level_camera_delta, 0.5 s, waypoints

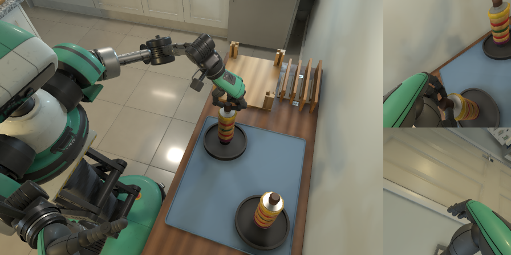R -127 394 48, 98 -17 -1, 1 11 -99, 96, tips 15 -12 123, 21 106 124, 4 106 125, -13 107 122, -28 104 102. L 75 647 527, -9 100 3, -96 -10 26, 10, tips 18 -29 107, 18 -64 108, 7 -44 66, -10 -42 59, -21 -40 53. Base. Camera 855, -5 82 58, 100 6 0

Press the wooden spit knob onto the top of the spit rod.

R499500500 L500488500500500500504t500503499i500497500m500500500r500500500l500499499 B500500500
